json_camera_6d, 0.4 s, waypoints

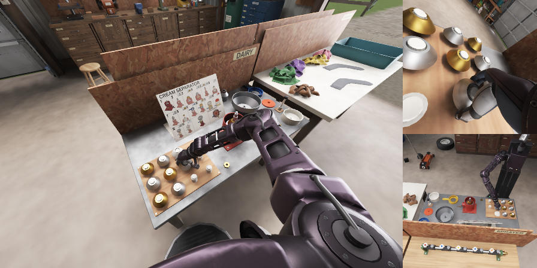R -84 165 724, 8 65 75, -97 -11 20, 57, tips 12 4 105, 20 77 105, 5 71 105, -8 33 52, -17 33 47. Base. Head -18 50. Camera 677, 0 -64 -77
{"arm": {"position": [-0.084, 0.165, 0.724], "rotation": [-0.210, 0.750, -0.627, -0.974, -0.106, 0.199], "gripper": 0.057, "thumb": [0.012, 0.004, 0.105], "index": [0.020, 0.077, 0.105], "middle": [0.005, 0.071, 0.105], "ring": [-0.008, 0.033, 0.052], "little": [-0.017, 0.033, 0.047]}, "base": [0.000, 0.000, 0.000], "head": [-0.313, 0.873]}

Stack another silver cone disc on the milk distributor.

{"arm": {"position": [-0.085, 0.161, 0.718], "rotation": [-0.210, 0.750, -0.627, -0.974, -0.105, 0.200], "gripper": 0.042, "thumb": [0.014, 0.016, 0.105], "index": [0.020, 0.070, 0.106], "middle": [0.005, 0.071, 0.105], "ring": [-0.008, 0.034, 0.048], "little": [-0.018, 0.034, 0.043]}, "base": [0.000, 0.000, 0.000], "head": [-0.313, 0.873]}
